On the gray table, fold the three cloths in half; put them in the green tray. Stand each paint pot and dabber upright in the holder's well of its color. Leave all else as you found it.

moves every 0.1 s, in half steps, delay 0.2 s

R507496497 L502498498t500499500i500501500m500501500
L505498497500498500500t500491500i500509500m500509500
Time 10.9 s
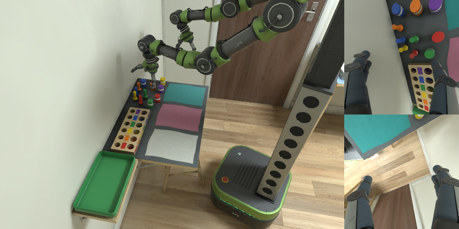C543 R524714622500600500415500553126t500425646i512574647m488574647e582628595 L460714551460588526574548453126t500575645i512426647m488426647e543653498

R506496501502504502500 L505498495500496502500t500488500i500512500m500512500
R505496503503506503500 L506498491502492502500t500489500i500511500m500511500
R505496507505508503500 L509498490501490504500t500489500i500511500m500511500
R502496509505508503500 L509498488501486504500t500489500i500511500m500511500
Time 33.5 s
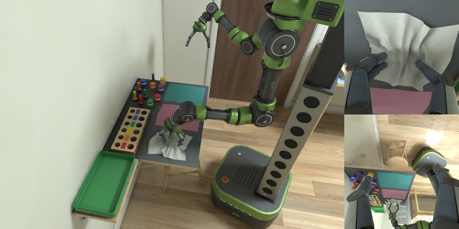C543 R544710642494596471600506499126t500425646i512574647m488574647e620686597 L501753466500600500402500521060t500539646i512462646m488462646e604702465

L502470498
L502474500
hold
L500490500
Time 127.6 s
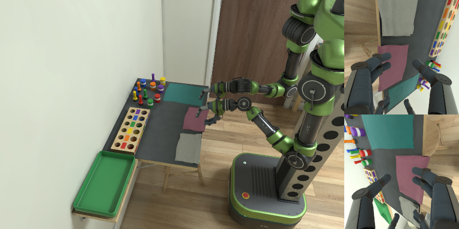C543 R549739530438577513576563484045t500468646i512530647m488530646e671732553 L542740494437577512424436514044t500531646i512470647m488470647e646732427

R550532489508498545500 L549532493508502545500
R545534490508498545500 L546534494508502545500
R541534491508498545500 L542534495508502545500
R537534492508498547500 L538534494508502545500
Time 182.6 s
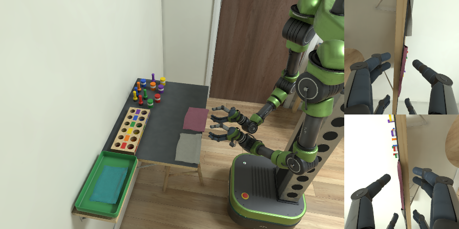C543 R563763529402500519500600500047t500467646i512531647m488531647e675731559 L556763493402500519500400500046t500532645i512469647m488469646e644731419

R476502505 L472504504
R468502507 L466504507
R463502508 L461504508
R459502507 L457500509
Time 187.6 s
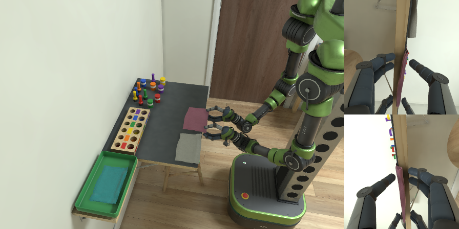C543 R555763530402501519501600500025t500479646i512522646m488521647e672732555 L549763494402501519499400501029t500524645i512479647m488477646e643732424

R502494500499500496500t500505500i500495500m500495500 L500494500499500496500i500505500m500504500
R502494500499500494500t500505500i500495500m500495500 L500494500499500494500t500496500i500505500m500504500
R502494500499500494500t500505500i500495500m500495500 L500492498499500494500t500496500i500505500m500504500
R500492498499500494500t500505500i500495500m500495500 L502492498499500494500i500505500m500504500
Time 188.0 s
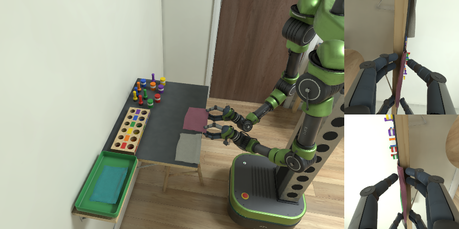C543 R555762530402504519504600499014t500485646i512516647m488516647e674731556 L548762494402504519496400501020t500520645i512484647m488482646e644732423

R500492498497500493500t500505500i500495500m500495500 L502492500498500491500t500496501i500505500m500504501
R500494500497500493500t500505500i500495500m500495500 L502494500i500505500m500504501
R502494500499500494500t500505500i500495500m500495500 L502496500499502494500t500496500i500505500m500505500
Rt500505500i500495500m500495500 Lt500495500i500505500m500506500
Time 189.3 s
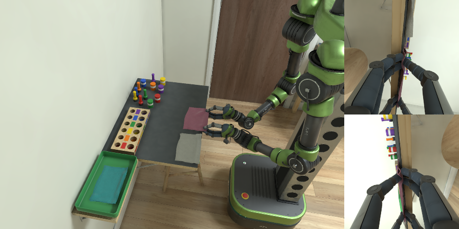C543 R555761530402510519510599498000t500493647i512506648m488505648e676730558 L548761494403510520490401502000t500510646i512496648m488496647e646731420

R506500501501500504500 L509502496499498504500t500469480
R508502500i500474485 L512502494501498504500
R508502500501500506500 L513502495501500504500
R510500500 L513500495501500506500
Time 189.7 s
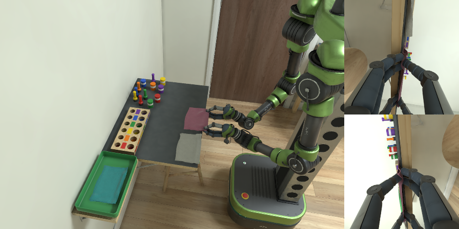C543 R556761530402509519509600498000t500494646i512506648m488505648e676731558 L549761494402509519491400502000t500509646i512496648m488497646e646731420

R508500500501500506500 L512500494501500506500
R508500500 L510500494
L507500495
hold
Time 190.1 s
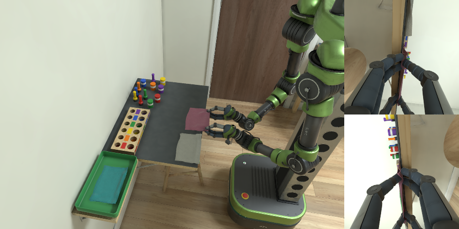C543 R557761530402506519506600499000t500494646i512506648m488505648e675731558 L551761494402506520494400501000t500509646i512496648m488498646e645731419

hold
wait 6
Rt500527483i500479488m500480488 Lt500475485i500521488m500517490
R502502502500500502500t500505494i500499495m500500496 L500502498502500502500t500495495i500501496m500498497
Rt500481499i500519499m500520499 L500504498t500517500i500481499m500481500
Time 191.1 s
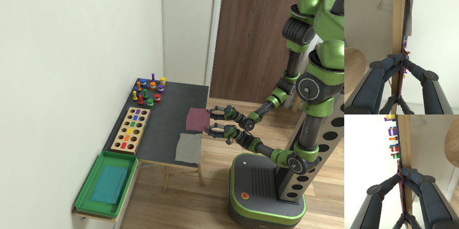C543 R557761530402505519505600499000t500494646i512506648m488505648e675731558 L552761494402506520495400501000t500509646i512496648m488498646e645731419

R502504502502500502500t500475500i500524499m500522500 Lt500524500i500474499m500474500
R500504500502500502500t500470501i500526500m500528500 L500504498502500502500t500528501i500472500m500470501
Rt500484500i500514500m500515500 L500504500t500515500i500483500m500482500
R500502498499500504500t500494500i500505500m500507500 L500504500500500502500t500505500i500493500m500493500
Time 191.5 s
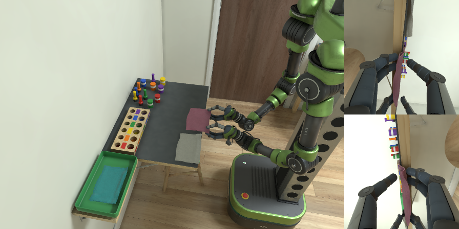C543 R557761530402505519504600499028t500477646i512523647m488521647e675731557 L552761494402504520496400501028t500524645i512479647m488480646e645731420

R500502500t500501500 L500504500500500502500t500499500i500499500
R498504500501500504500m500499500 L500504500499500504500
R498504500
R500504500 L500504500502500502500
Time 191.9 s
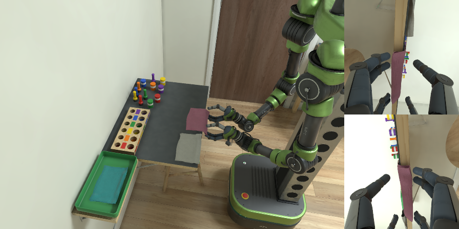C543 R557762530402503519502600499048t500467645i512532647m488532647e674731556 L551762494402503520497400501048t500533645i512468646m488468646e644732421

R500504500500500502500 L500504500502500502500
R500504500500500502500
R500504500 L500502502
R500504500502500502500 L500502502500500502500
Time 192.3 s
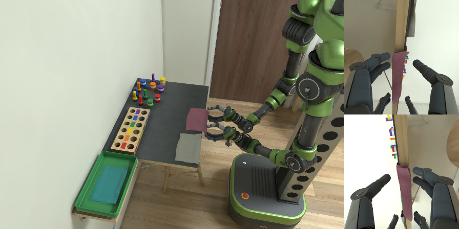C543 R557763530402501519501600500047t500467645i512532647m488532646e673731556 L551763494402502520498400500048t500533645i512468646m488468646e644732421

L498502500
R496500501 L496502501500500502500
R491500502 L490502500
R483500502 L483500502
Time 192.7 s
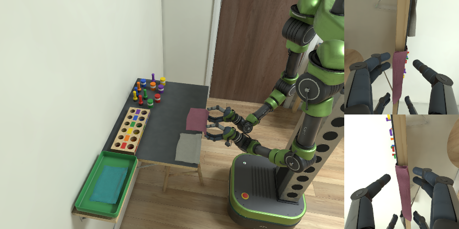C543 R557763530402500519500600500047t500467645i512532647m488532646e672732555 L551763494402501520499400500048t500533645i512468646m488468646e644732422

R476500505 L476500505
R468498505 L470498507
R466498507 L463498508
R464498506 L461500508
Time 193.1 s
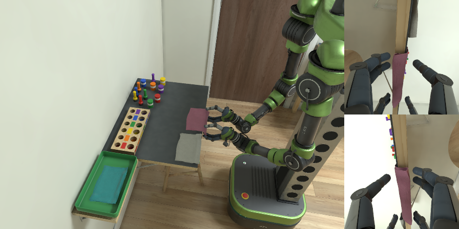C543 R553764531402500519500600500047t500467645i512532647m488532646e670732553 L547764495402500520500400500048t500533645i512468646m488468646e643732425

R463500508 L461500508
R461500508 L461498508
R461500508 L463500508
R466504507 L466502507
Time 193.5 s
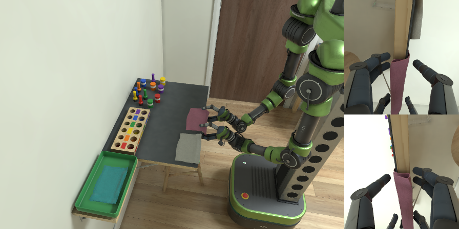C543 R547764532402500519500600500047t500467645i512532647m488532646e667733550 L541764496402500520500400500048t500533645i512468646m488468646e641733429

R472508506 L470508505
R481512502 L479514501
R491516502 L489516502
R498516500 L498516502
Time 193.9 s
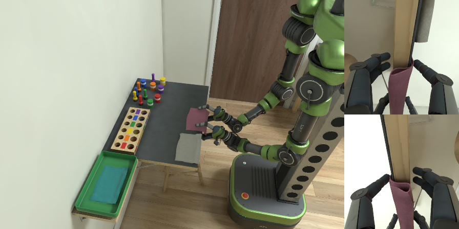C543 R542764533402500519500600500047t500467645i512532647m488532646e663733548 L536764497402500520500400500048t500533645i512468646m488468646e639733432

R500514500 L500514500
hold
hold
hold
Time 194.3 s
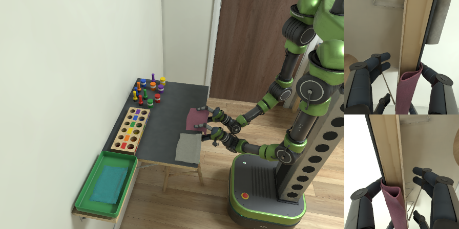C543 R541767533402500519500600500048t500466646i512532647m488532646e660733547 L535767497402500520500400500048t500534645i512468646m488468646e636734435

Lt500498500
R498500500t500502500 L498500500
R496500501 L494500501
R489500502t500503500 L489500502t500497500
R487500503 L485500503
R483500502 L481500504
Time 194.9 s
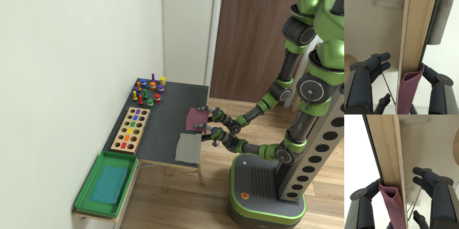C543 R541767533402500519500600500049t500466646i512532647m488532646e660733547 L534767497402500520500400500049t500534645i512468646m488468646e636734435

R483500504 L481500504t500497500
R483500504t500504499 L481500504
R485500505 L481500504t500496500
R487500503 L483500504
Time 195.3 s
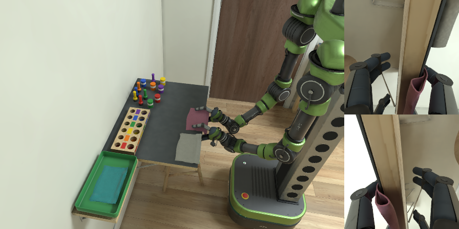C543 R538767533402500519500600500048t500466646i512532647m488532646e658734546 L532767498402500520500400500048t500534646i512468646m488468646e635734437

R489500502 L487500503
Rt500504500 L491502502
R496500501 L496500501
R498492500 L498490500
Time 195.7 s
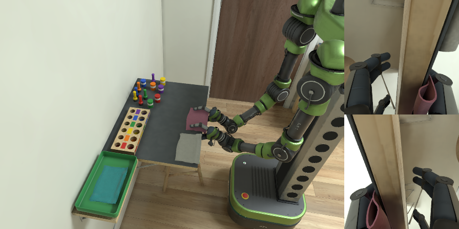C543 R536767534402500519500600500048t500467645i512532647m488532646e656734546 L529767498402500520500400500048t500533646i512468646m488468646e633734439

R500482500 L500482500t500496499
R502478498 L502478498t500496499
R507480497 L507480497t500499499
R515486497t500498500 L515486497t500502500
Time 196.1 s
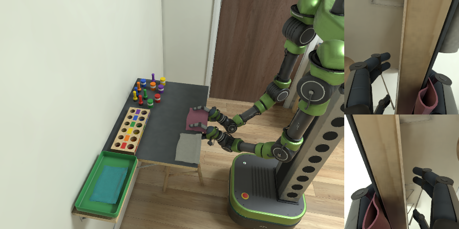C543 R535766534402500519500600500046t500469645i512532647m488532646e657734546 L528766498402500520500400501046t500531646i512468646m488468646e633734438

R521492497 L521492497
R530496495t500497500 L530496495
R536498494 L536498494
R541500493 L543500491t500501500
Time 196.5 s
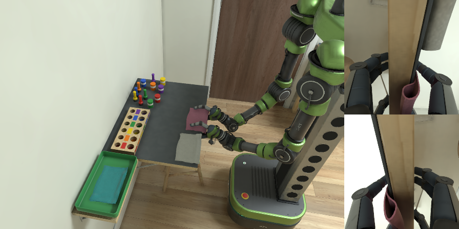C543 R537764534402500519500600500046t500469645i512532647m488532646e661733547 L530764498402500520500400500046t500531645i512468646m488468646e636734435

R543498491 L545498492
R543498491 L545498490
R543500491 L543498491
R543498491 L543500491
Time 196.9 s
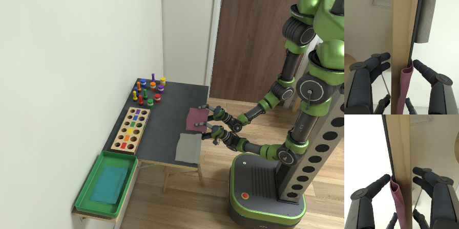C543 R543764532402500519500600500047t500467645i512532647m488532646e664733549 L536764497402501520500400500047t500532645i512468646m488468646e639733432

R543500491 L543500491
R541500493 L541500491
R536502494 L537502492
R528502494 L530502495
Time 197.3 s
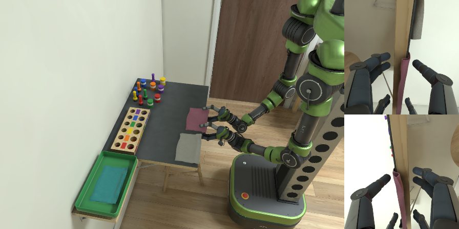C543 R550764531402500519500600500047t500467645i512532647m488532646e669732552 L543764495402500520500400500047t500532645i512468646m488468646e641733428

R522502495 L523502497
hold
hold
hold
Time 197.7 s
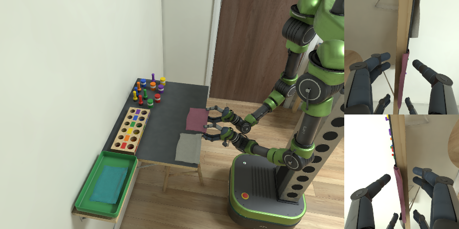C543 R555764530402500519500600500047t500467645i512532647m488532646e671732554 L549764494402500520500400500047t500532645i512468646m488468646e643732425

hold
Rt500504500i500496500m500496500 L502498498t500496500i500504500m500504500
R500496500t500505500i500495500m500495500 L502496498i500505500
R500494500i500495500 L500494500t500496500m500504500
Rt500505500i500495500m500495500 L500494500t500496500i500505500m500504500
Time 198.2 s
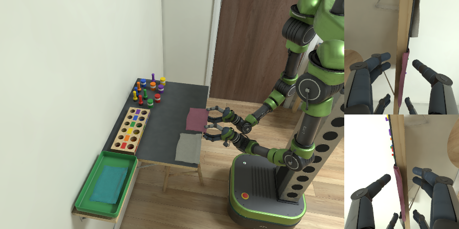C543 R556764530402500519500600500042t500470645i512529647m488529646e671732554 L549764494402500520500400500042t500530645i512470646m488471646e643732424

R502494500t500505500i500495500m500495500 L500494500t500496500i500505500m500504500
R500494500498500498500t500505500i500495500 L500494500500500498500t500496500i500505500m500504500
R500492500t500505500i500495500m500495500 L500494500t500496500i500505500m500504500
R500494500499500496500t500505500i500495500m500495500 L500494500501500496500t500496500i500505500m500504500
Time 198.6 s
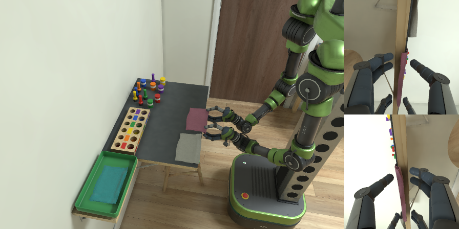C543 R555763530402500519500600500031t500476645i512524647m488524646e672732555 L549763494402501520500400500033t500526645i512476646m488475646e643732424

R500494498t500505500i500495500 L502494500499500496500t500496500i500505500m500504500
R502494498499500496500t500505500i500495500m500495500 L502494500t500496500i500505500m500504500
R502494500t500505500i500495500m500495500 L502494498499500496500t500496500i500505500m500504500
R502492500499500496500t500505500i500495500 L500492498499500496500t500496500i500505500m500504500
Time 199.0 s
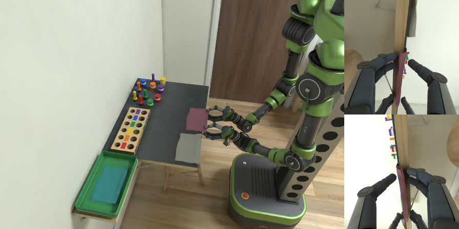C543 R555763530402502519502600499021t500481645i512519647m488519646e673732555 L549763494402502520498400500025t500522645i512481646m488479646e644732423

R500492500499500496500t500505500i500495500m500495500 L500492500499500496500t500496500i500505500m500504500
R500492500499500494500t500505500i500495500m500495500 L500492500499500494500t500496500i500505500m500504500
R500494498499500494500t500505500i500495500m500495500 L502494500499500494500t500496500i500505500m500504500
R502494500499500494500t500505500i500495500m500495500 L502494500499500494500t500496500i500505500m500504500
